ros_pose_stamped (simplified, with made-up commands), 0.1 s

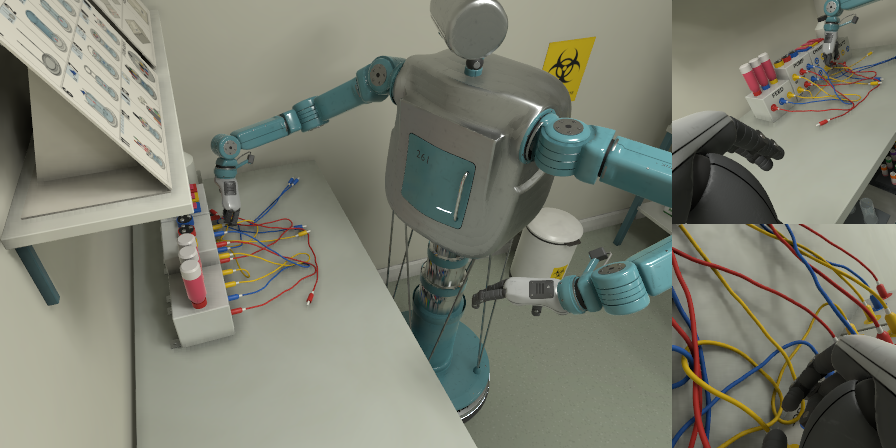R 461 -485 68, 15 -34 -93, 35 90 -27, 10, tips 18 29 106, 18 66 108, 6 43 72. L 292 327 250, -18 -34 -92, -64 75 -15, 96, tips 15 12 123, 21 -106 124, 4 -106 125. Base. Camera 957 577 978, -51 -58 -64, -75 66 0
right_pose: {position: {x: 0.4612, y: -0.4848, z: 0.0685}, orientation: {x: 0.163, y: 0.969, z: -0.157, w: 0.104}}
right_gripper: {position: 0.0102}
right_thumb: {thumb_x: 0.0184, thumb_y: 0.0291, thumb_z: 0.1061}
right_index: {index_x: 0.0179, index_y: 0.0656, index_z: 0.1081}
right_middle: {middle_x: 0.0065, middle_y: 0.0430, middle_z: 0.0720}
left_pose: {position: {x: 0.2921, y: 0.3273, z: 0.2501}, orientation: {x: 0.325, y: -0.926, z: 0.131, w: 0.143}}
left_gripper: {position: 0.0960}
left_thumb: {thumb_x: 0.0152, thumb_y: 0.0120, thumb_z: 0.1231}
left_index: {index_x: 0.0212, index_y: -0.1057, index_z: 0.1242}
left_middle: {middle_x: 0.0041, middle_y: -0.1062, middle_z: 0.1253}
base: {forward: 0.0000, left: 0.0000, turn_left: 0.000}

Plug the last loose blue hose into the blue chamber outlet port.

right_pose: {position: {x: 0.4604, y: -0.4841, z: 0.0695}, orientation: {x: 0.162, y: 0.969, z: -0.156, w: 0.104}}
right_gripper: {position: 0.0123}
right_thumb: {thumb_x: 0.0175, thumb_y: 0.0262, thumb_z: 0.1065}
right_index: {index_x: 0.0174, index_y: 0.0680, index_z: 0.1081}
right_middle: {middle_x: 0.0065, middle_y: 0.0437, middle_z: 0.0739}
left_pose: {position: {x: 0.2917, y: 0.3273, z: 0.2500}, orientation: {x: 0.325, y: -0.926, z: 0.131, w: 0.143}}
base: {forward: 0.0001, left: -0.0001, turn_left: 0.000}
